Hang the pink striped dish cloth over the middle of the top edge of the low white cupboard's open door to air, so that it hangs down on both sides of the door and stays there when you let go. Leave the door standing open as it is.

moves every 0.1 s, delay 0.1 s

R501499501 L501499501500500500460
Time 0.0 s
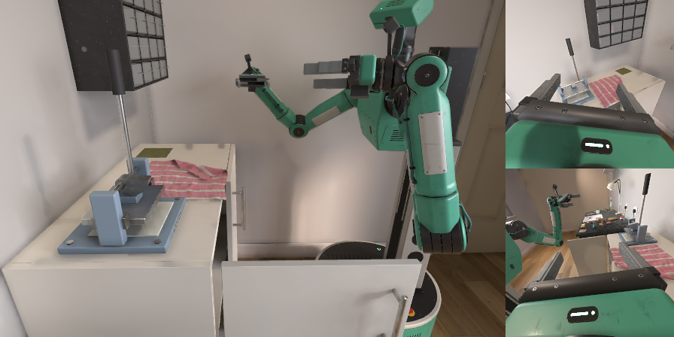C522 R505537557508508401400498491110e565597630 L536517415406507534534533588110e615601396

L499502503500499499460
L495506506500499497460
L487515511501497494480
L478525516501495490500
L472532520501494486500
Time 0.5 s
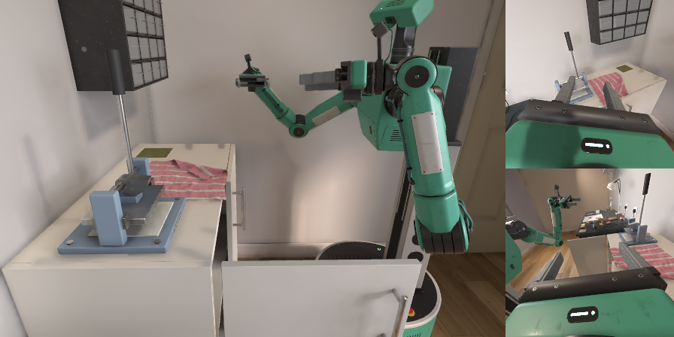C522 R505537556508508401400499491110e565597630 L529523419406515530533529590056e617600395

L470535522501493485500
L469537523502493485500
L469537524502493485500
L469537524502493484500
L468537524502493484500
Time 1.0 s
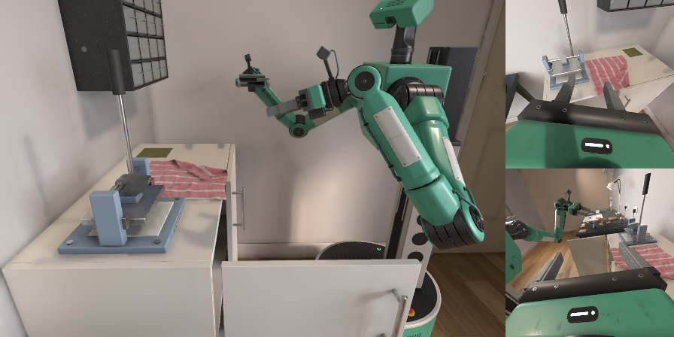C522 R505537556508508401400499491110e565597630 L511545432411543519528516595056e616589388

L469537523502493484500e479460484
L470537523502493484500e471461489
L471537522502493485500e465475498
L471539521502492485500e455496512
L472539521502493485500e450515525
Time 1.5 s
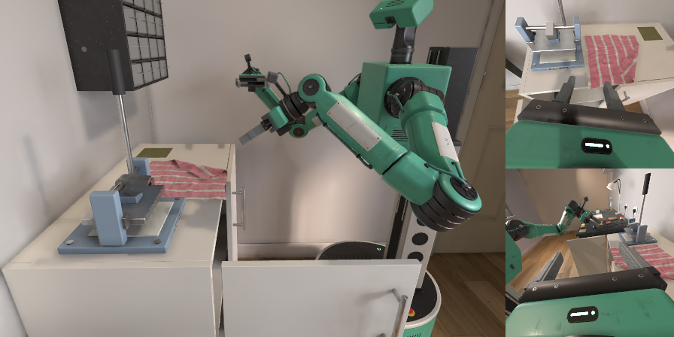C522 R505537556508508401400499491110e565597630 L496563442423563510519507598056e600575385

L473540522501493484500
L475541521501494486500
L476541520501496490500
L478541518501497493500
L480541516501497495500
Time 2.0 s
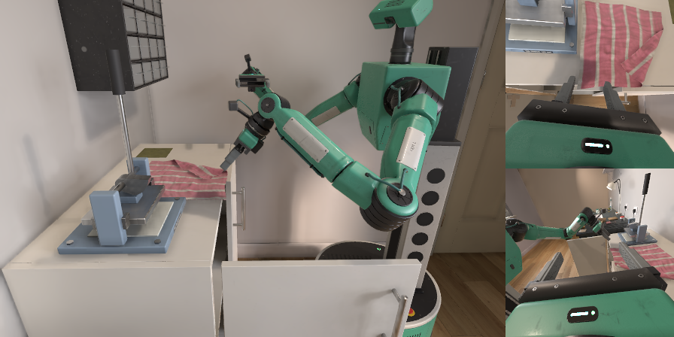C522 R505537557508508401400499491110e565597630 L481588453439579505510501600056e581586399

L484537514500498497500
L488533511500499497500
R502499501 L492525507500499498500
L495518505500499498500
L498510503
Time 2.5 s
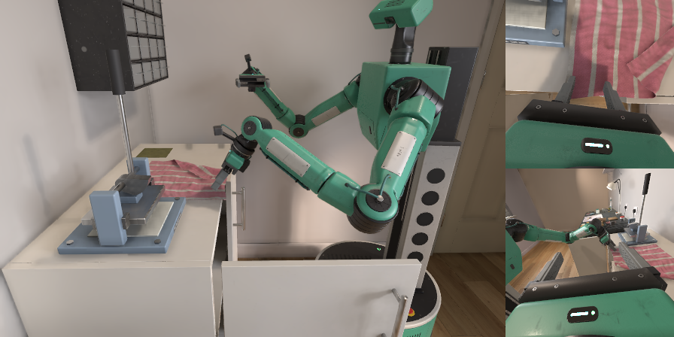C522 R505537557508508401400499491110e565597630 L475603457443582504508500600056e578592406

hold
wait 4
L501498501
L502498501
L502498501
hold
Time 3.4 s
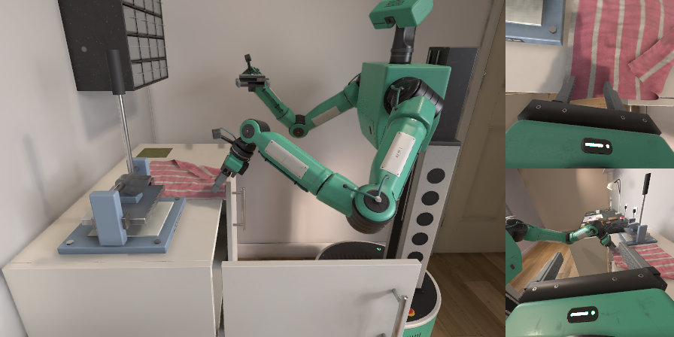C522 R505537557508508401400499491110e565597630 L475603457443582504508500600056e578592406

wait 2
L501501501
L501503501
L501505501
L501505500
L501505500
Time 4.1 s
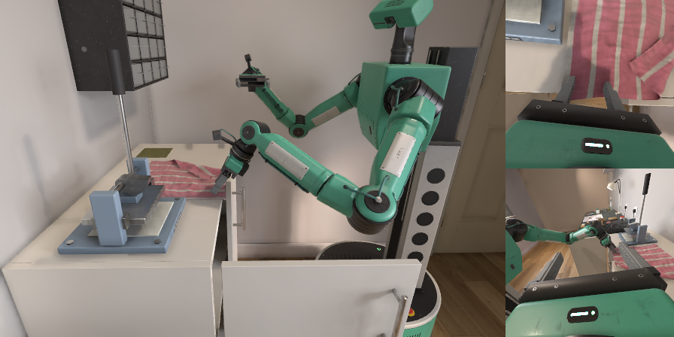C522 R505537557508508401400499491110e565597630 L475605457443582504508500600056e579593406

L501505500
L501505501
L501505501
L501499501
hold
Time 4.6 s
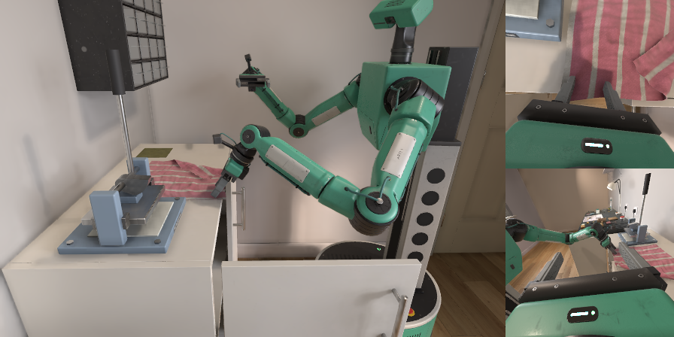C522 R506537557508508401400498491110e565597630 L475607457442582504507500600056e579594406

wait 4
L501500501
L501501501
hold
hold
L501501501500500500490
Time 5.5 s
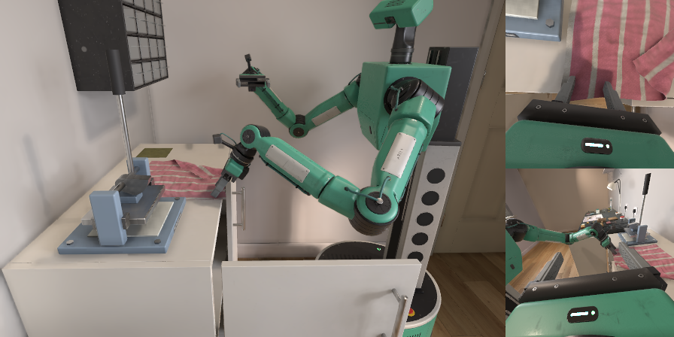C522 R506537557508508401400499491110e565597630 L475607457443582504507500600054e579594406

L501501501501500500490
L501501500500500500490
L501501500500500500490
L501501501500500499490
L501501500500500499490
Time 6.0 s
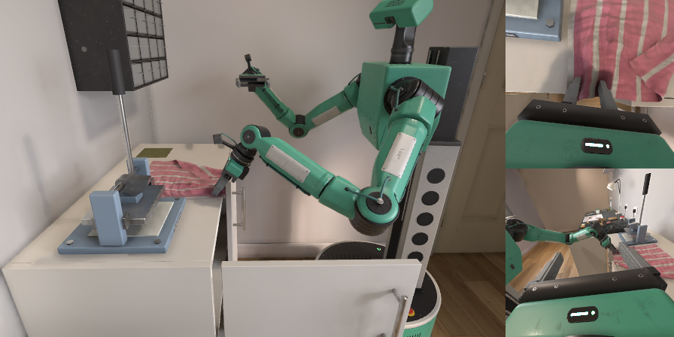C522 R506537557508508401400499491110e565597630 L475607457442582504507500600026e579594406

L501501500500500500490
L501501501500500500490
L501501501500500500490
L501501500500500499492
L501501500500500499494
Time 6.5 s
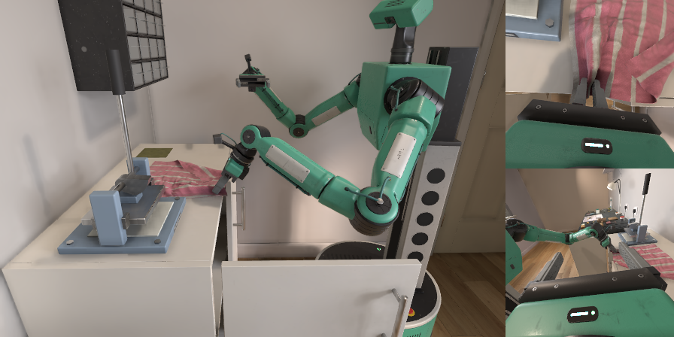C522 R506537557508508401400499491110e565597630 L475607458443582504507500600007e579594406

hold
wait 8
L502495500
L503487500
L504471500
L506458499
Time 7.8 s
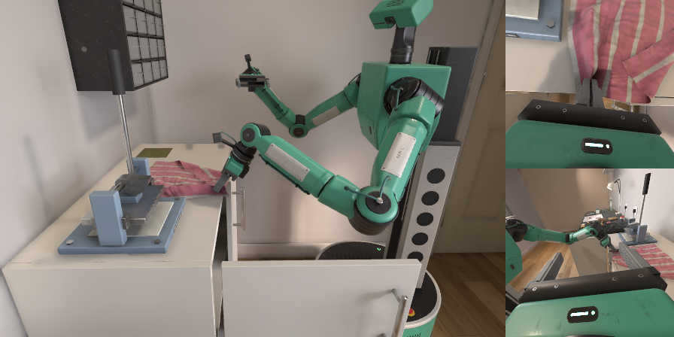C522 R505537557508508401400499491110e565597630 L476604457443582505507500600003e578592405

L507450499500501501500
L507447499
L508446499499501500500
L509447499
L510446498e482481504
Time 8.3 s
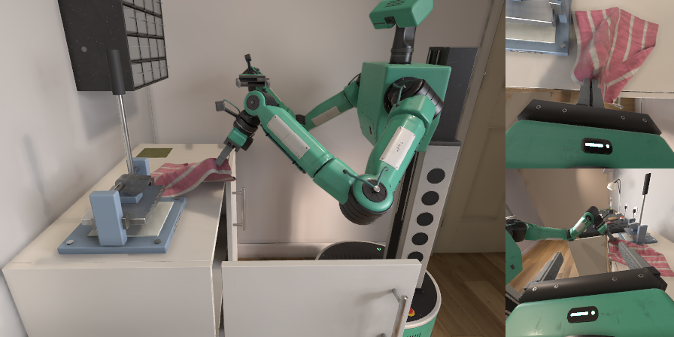C522 R505537557508508401400499491110e565597630 L479578457443582505509500600003e570581404

L512447498500501500500e484479502
L516447498e489467493
L519449497e497454482
L522450495500501500500e504449478
L525452494e509450478
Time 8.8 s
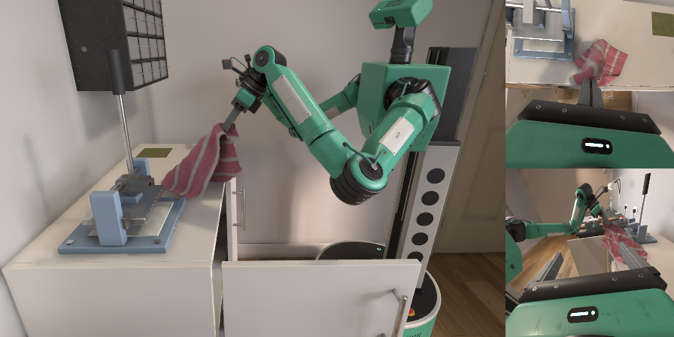C522 R505537557508508401400499491110e565597630 L486551455443582505510501600003e567562398

L529454494e512453481
L533458493e515461483
L537461492500501500500e518467484
L540466491e521471484
L542472491e521480486
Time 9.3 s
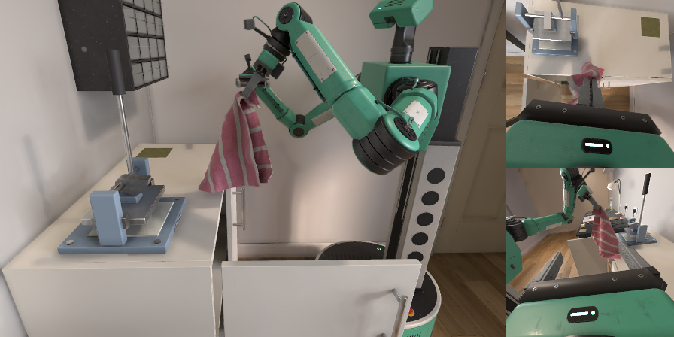C522 R505537557508508401400499491110e565597630 L503529451443582506511501599003e577542388

L540478492e522485488
L530485494500501500500e521486489
L520491496
L510496499
hold
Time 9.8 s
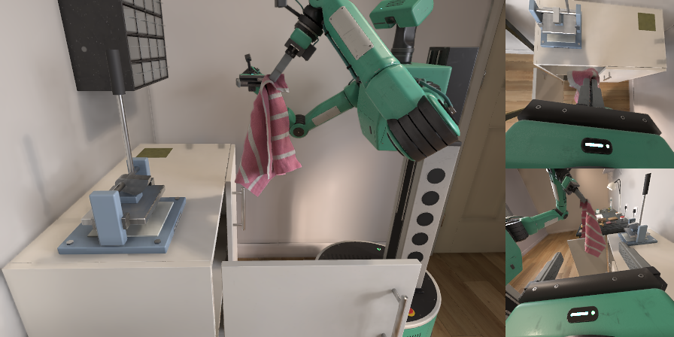C522 R506537557508508401400498491110e565597630 L518520447443582506512500599003e586536383

hold
hold
L502498501
hold
hold
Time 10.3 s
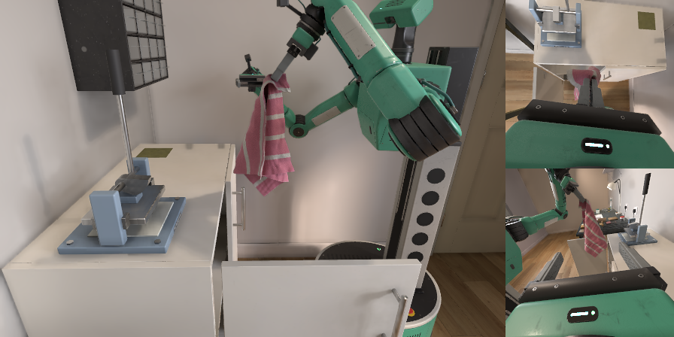C522 R506537557508508401400499491110e565597630 L518520447443582506512500599003e586536384

hold
hold
hold
hold
hold
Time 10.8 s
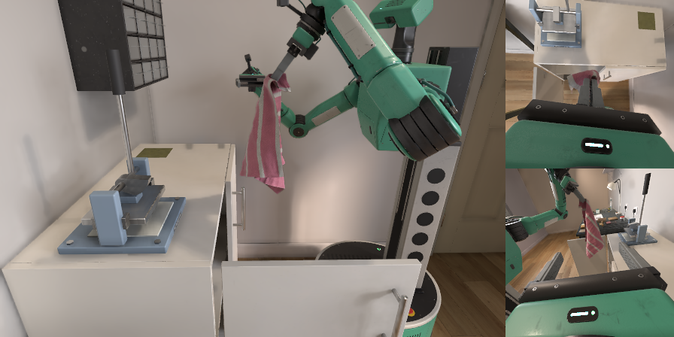C522 R505537557508508401400499491110e565597630 L518520447443582506512500599003e586536384

hold
hold
hold
hold
hold
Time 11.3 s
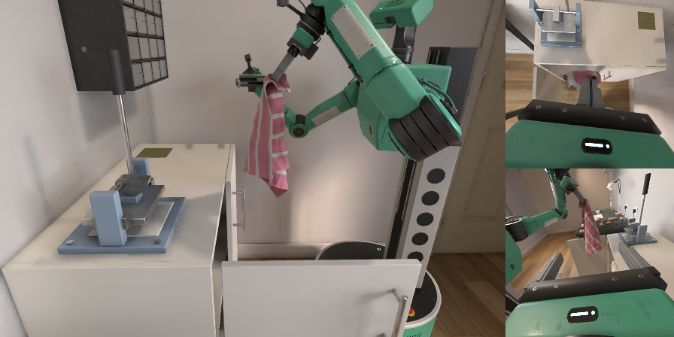C522 R505537557508508401400499491110e565597630 L518520447443582506512500599003e586536384

hold
hold
L504504497
L507511492
L512523485
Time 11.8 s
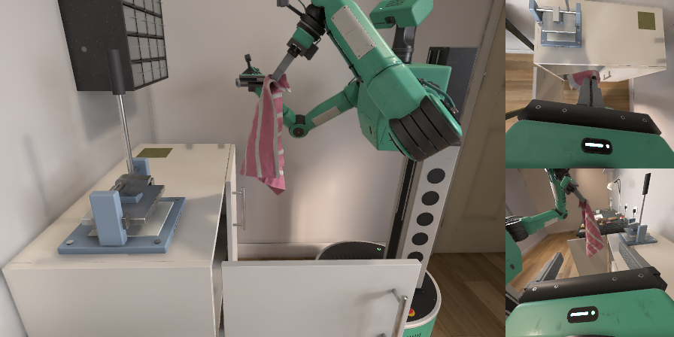C522 R505537557508508401400499491110e565597630 L519522446443582506512501599003e590537382

L516533479501501500500
L520539474
L521541472
L520542472500501499500
L520542472e570485498
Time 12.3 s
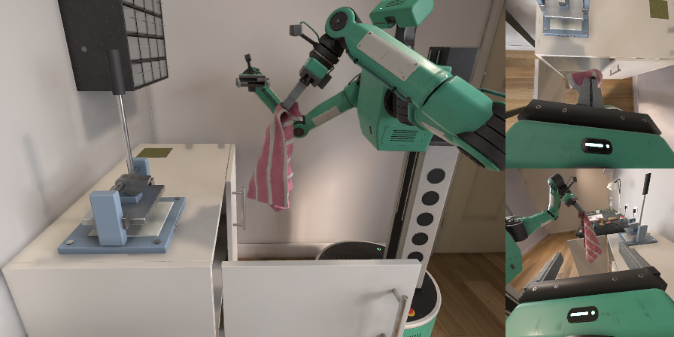C522 R506537557508508401400498491110e565597630 L528543432443582508513500599003e626535374

L520542472
L520541471
L519540468500501500500
L518538466
L517534462e536492511
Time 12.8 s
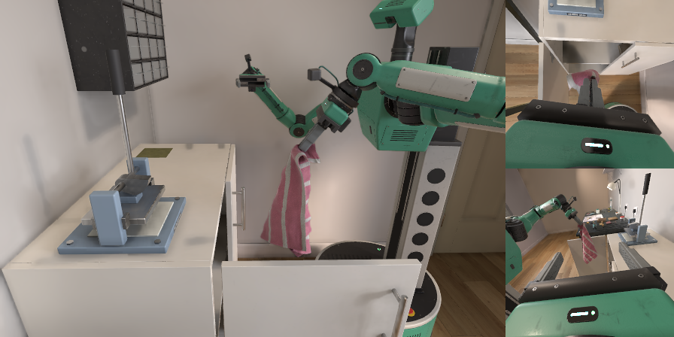C522 R506537557508508401400499491110e565597630 L538565415444582508515500599003e656527378

L515530458e529496510
L513525453e523500508
L510519452
L508513450500500501500
L506508449
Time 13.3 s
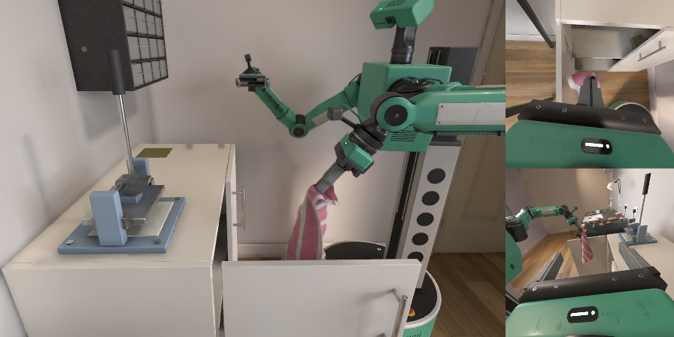C522 R506537557508508401400499491110e565597630 L544578391443582509515500599003e668526382

L504503448e499508499
L502500449e495509497
L501502451e493509496
L502506452
L501512455
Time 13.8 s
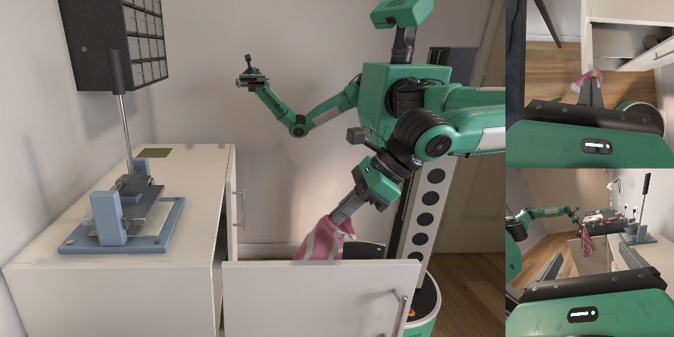C522 R505537557508508401400499491110e565597630 L545581366443582509515499599003e667530381

L501519458
L502526463
L502532468
L501537474e487513495
L501541481
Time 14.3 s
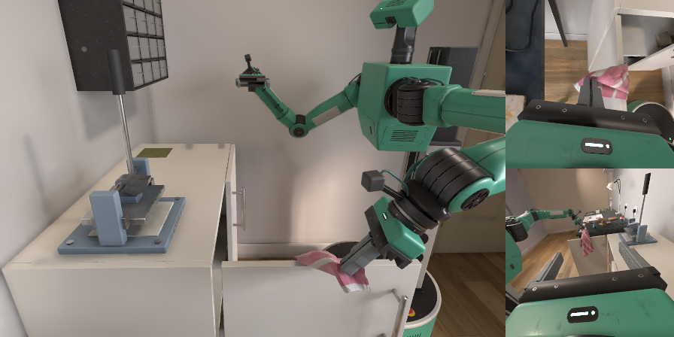C522 R506537557508508401400499491110e565597630 L545596345444582509515499599003e660535378

L501543491
L502544501
L502542511
L501538519
L501528519e494504498
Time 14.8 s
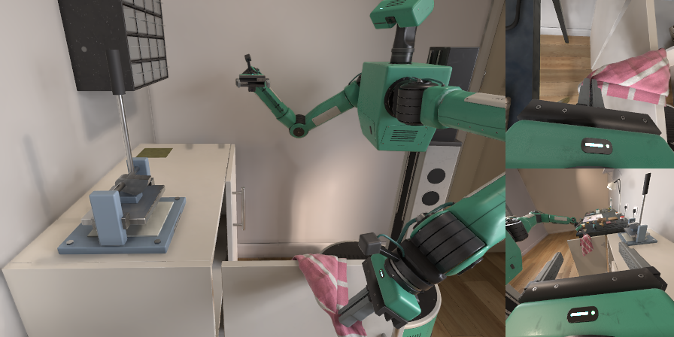C522 R506537557508508401400499491110e565597630 L545619346443582509515500599003e655538377

L501517515e497504499
L501506508
hold
hold
hold
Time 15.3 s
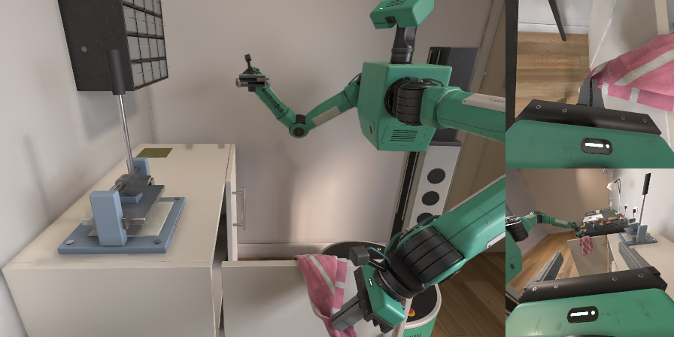C522 R506537557508508401400499491110e565597630 L545624350443582509515500599003e655539377

hold
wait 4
L501499501500500500540
L501499501500500500540
L501498501500500500540
L501498501500500500534
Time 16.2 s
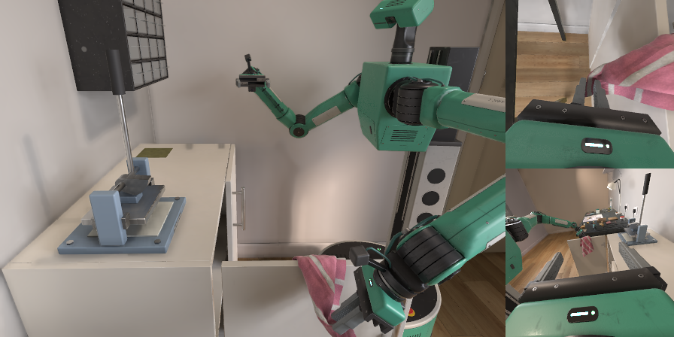C522 R505537557508508401400499491110e565597630 L545624350444582509515500599037e655539377

hold
hold
L501498500
L502494498
L504488495
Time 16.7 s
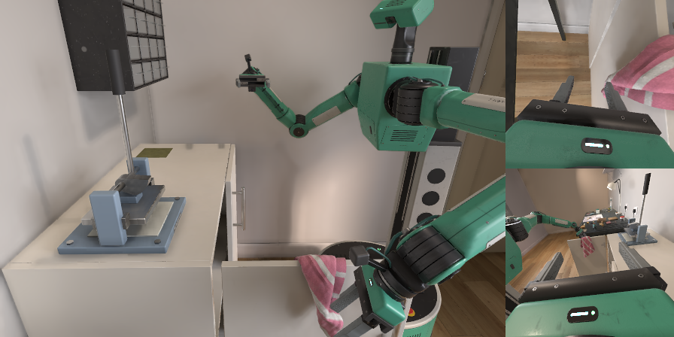C522 R505537557508508401400499491110e565597630 L545624350444582509515499599061e655538377

L508477490
L510467486
L509458487
L508453489e512495504
L506453493e509497503
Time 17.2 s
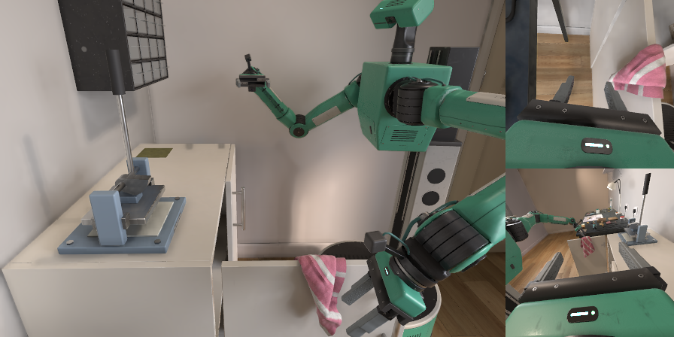C522 R506537557508508401400499491110e565597630 L550606343444582509515499599061e661536379

L504456495
L502467497
L501478498
L501489500
hold
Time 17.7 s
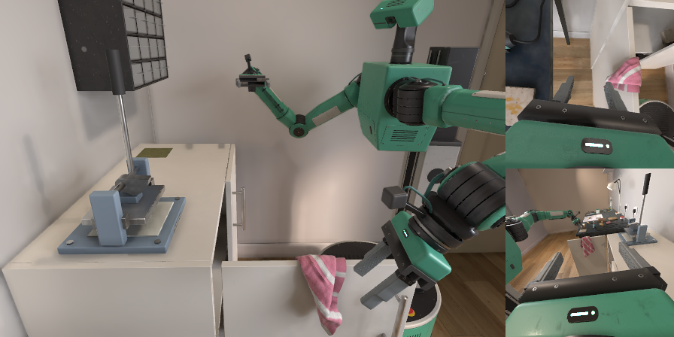C522 R505537557508508401400499491110e565597630 L550592341444582509515499599061e663534380

L501498501
hold
hold
L501499501
hold
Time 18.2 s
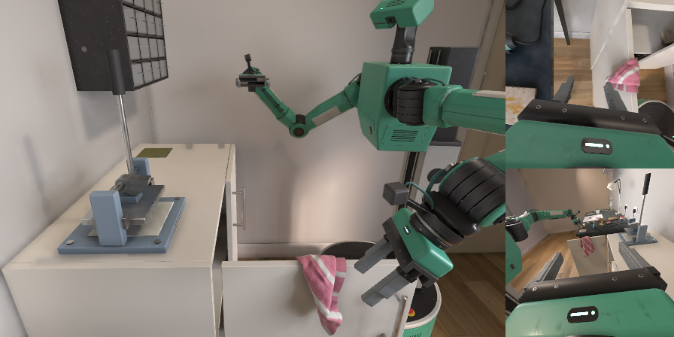C522 R505537557508508401400499491110e565597630 L551592341444582509515499599061e664534380

hold
hold
hold
hold
hold
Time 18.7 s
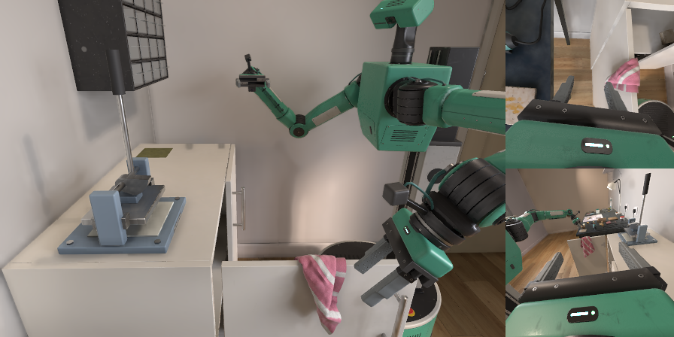C522 R506537557508508401400499491110e565597630 L551592341444582509515499599061e664534380

hold
hold
hold
hold
hold
